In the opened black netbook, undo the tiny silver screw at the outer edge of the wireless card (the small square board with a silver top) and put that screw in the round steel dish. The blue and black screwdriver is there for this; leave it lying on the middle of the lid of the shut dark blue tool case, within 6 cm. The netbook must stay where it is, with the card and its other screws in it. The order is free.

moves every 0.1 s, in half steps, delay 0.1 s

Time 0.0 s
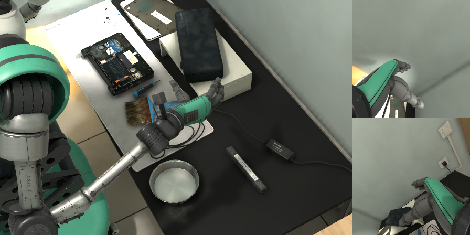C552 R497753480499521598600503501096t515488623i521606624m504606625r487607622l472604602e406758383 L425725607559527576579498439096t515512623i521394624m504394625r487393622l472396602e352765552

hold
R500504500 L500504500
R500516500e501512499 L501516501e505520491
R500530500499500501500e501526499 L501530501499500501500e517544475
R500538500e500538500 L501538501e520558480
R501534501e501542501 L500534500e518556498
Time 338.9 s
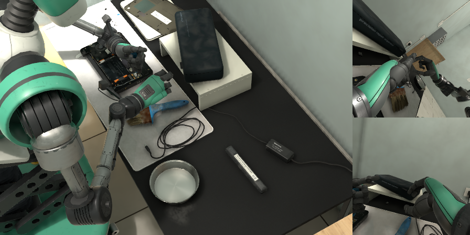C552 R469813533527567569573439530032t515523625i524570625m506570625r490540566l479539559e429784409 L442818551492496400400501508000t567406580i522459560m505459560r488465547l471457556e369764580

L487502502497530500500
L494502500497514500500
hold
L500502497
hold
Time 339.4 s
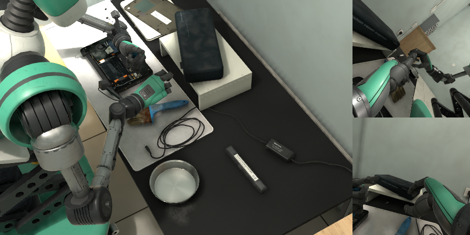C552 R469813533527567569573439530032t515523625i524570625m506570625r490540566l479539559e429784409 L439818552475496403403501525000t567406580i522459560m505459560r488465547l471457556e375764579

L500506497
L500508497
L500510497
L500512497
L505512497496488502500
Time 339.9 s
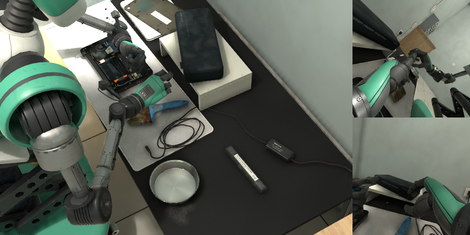C552 R469813533527567569573439530032t515523625i524570625m506570625r490540566l479539559e429784409 L439818552475497403403501525000t567406580i523458560m506459560r488465547l471458556e376765579

L511512494496472502500
L512510495494462500500
L515510498493458502500
L517510499493458502500
L518510500493458502500
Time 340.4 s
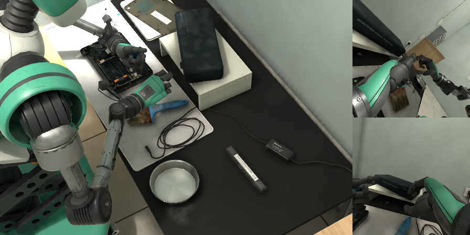C552 R469813533527567569573439530032t515523625i524570625m506570625r490540566l479539559e429784409 L444819550505498400400502495000t567406580i523458560m506459560r488465547l471458556e362764581

L516510503492458500500
L517512505492456500500
L517514505494456500500
L516514506494456500500
L516512509493456499500
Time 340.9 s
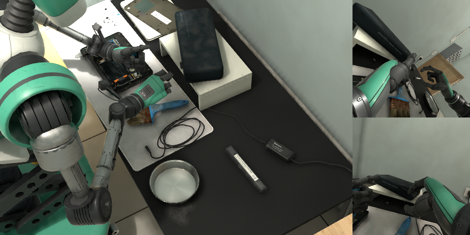C552 R469813533527567569573439530032t515523625i524570625m506570625r490540566l479539559e429784409 L450819551541498409409502459000t567406580i523459560m506460560r488465547l471458556e350765578

L516514509493456499500
L515514511493456499500
L513514512493456499500
L512516513494456497500
L509514516493456496500
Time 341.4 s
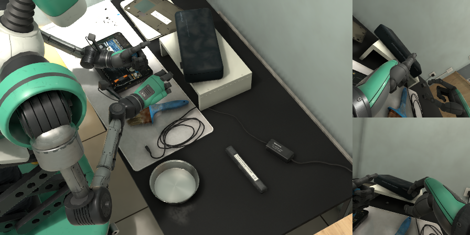C552 R469813533527567569573439530032t515523625i524570625m506570625r490540566l479539559e429784409 L456819554571498430430502429000t567406580i523459560m506460560r488464547l471458556e341770568

L507516517493456496500
L508518515494456497500
L507518517494456497500
L504516517494456495500
L502516518494456495500
